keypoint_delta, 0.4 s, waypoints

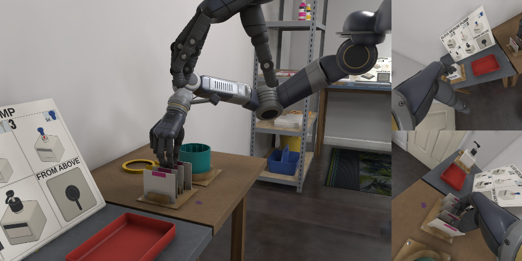R -64 309 873, -2 100 -6, -42 -6 -91, 14, tips 15 32 125, 24 61 125, 6 61 125, -10 40 66, -22 39 60. L 41 43 459, 0 100 0, 99 0 -14, 96, tips 15 12 123, 21 -106 124, 4 -106 125, -13 -107 122, -28 -104 102. Base. Camera 399, 0 24 97, 100 0 0

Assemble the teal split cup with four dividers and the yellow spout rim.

R500504500498499496502500504t500504500i500497500m500498500r500500500l500500500 L500500500 B500500500
